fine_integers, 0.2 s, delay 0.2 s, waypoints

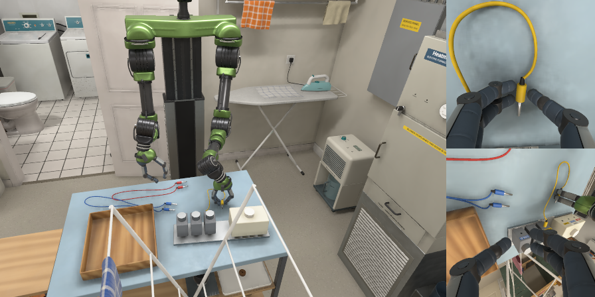R 524 -200 1048, 37 44 -82, -8 89 44, 26, tips 0 -22 146, 12 21 147, -12 21 147. L 563 88 877, 1 1 -100, 26 96 1, 16, tips 0 18 146, 12 -15 146, -12 -15 146. Base. Camera 1575 -203 1889, -80 23 -55, 25 97 4
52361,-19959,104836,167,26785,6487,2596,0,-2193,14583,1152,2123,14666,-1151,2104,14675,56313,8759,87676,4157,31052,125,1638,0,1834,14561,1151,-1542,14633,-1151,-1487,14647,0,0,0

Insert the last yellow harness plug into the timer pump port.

52405,-20068,104828,257,26815,6522,2566,0,-2185,14587,1152,2111,14671,-1152,2069,14665,56191,8737,87384,4175,31087,23,0,0,1087,14572,1152,-929,14634,-1151,-748,14653,-5,33,1
